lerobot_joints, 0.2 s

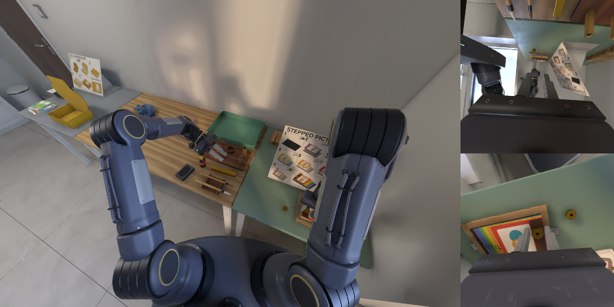R joints -22 40 -58 128 42 24 144, 321 -325 820, 0 0 -100, 46 89 0, 31. L joints 5 49 1 78 33 81 53, 494 73 964, -32 -80 -50, 93 -38 0, 24. Torso joints 509. Base. Head 4 50. Camera 50 5 1519, 64 5 -77, 7 -100 0
{"right_j1.pos": -21.7, "right_j2.pos": 40.3, "right_j3.pos": -57.9, "right_j4.pos": 127.8, "right_j5.pos": 41.8, "right_j6.pos": 23.5, "right_j7.pos": 143.6, "right_grip.pos": 28, "left_j1.pos": 5.3, "left_j2.pos": 49.2, "left_j3.pos": 1.0, "left_j4.pos": 77.7, "left_j5.pos": 33.5, "left_j6.pos": 81.0, "left_j7.pos": 53.4, "left_grip.pos": 22, "t1.pos": 509.1, "forward.pos": 0.0, "left.pos": 0.0, "turn_left.pos": 0.0, "pan.pos": 4.1, "tilt.pos": 50.0}

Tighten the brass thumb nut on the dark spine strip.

{"right_j1.pos": -18.1, "right_j2.pos": 36.9, "right_j3.pos": -52.7, "right_j4.pos": 127.7, "right_j5.pos": 30.9, "right_j6.pos": 21.1, "right_j7.pos": 129.9, "right_grip.pos": 28, "left_j1.pos": 5.3, "left_j2.pos": 49.2, "left_j3.pos": 1.0, "left_j4.pos": 77.7, "left_j5.pos": 33.5, "left_j6.pos": 81.0, "left_j7.pos": 53.4, "left_grip.pos": 22, "t1.pos": 508.8, "forward.pos": 0.1, "left.pos": 0.1, "turn_left.pos": 0.0, "pan.pos": 4.1, "tilt.pos": 50.0}
